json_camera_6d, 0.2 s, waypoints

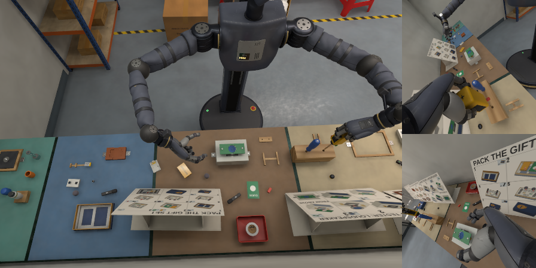R -2 49 982, 82 -25 52, 27 96 3, 76, tips 15 2 124, 24 92 126, 6 92 125, -10 40 66, -22 39 59. L 601 0 970, 7 40 92, 99 -12 -2, 36, tips 11 -21 124, 23 -72 126, 6 -71 126, -10 -43 56, -22 -42 51. Base. Camera 1961, -3 -42 -91
{"right": {"position": [-0.002, 0.049, 0.982], "rotation": [0.505, -0.114, -0.855, 0.272, 0.962, 0.033], "gripper": 0.076, "thumb": [0.015, 0.002, 0.124], "index": [0.024, 0.092, 0.126], "middle": [0.006, 0.092, 0.125], "ring": [-0.010, 0.040, 0.066], "little": [-0.022, 0.039, 0.059]}, "left": {"position": [0.601, 0.000, 0.970], "rotation": [-0.104, -0.910, 0.400, 0.992, -0.122, -0.019], "gripper": 0.036, "thumb": [0.011, -0.021, 0.124], "index": [0.023, -0.072, 0.126], "middle": [0.006, -0.071, 0.126], "ring": [-0.010, -0.043, 0.056], "little": [-0.022, -0.042, 0.051]}, "base": [0.000, 0.000, 0.000]}

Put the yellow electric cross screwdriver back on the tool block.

{"right": {"position": [-0.003, 0.048, 0.982], "rotation": [0.505, -0.114, -0.856, 0.272, 0.962, 0.032], "gripper": 0.076, "thumb": [0.015, 0.001, 0.124], "index": [0.024, 0.092, 0.125], "middle": [0.006, 0.092, 0.125], "ring": [-0.010, 0.040, 0.066], "little": [-0.021, 0.039, 0.059]}, "left": {"position": [0.601, 0.001, 0.977], "rotation": [-0.109, -0.908, 0.404, 0.990, -0.135, -0.036], "gripper": 0.021, "thumb": [0.017, -0.056, 0.112], "index": [0.021, -0.052, 0.120], "middle": [0.005, -0.053, 0.119], "ring": [-0.010, -0.043, 0.055], "little": [-0.022, -0.042, 0.051]}, "base": [0.000, 0.000, 0.000]}
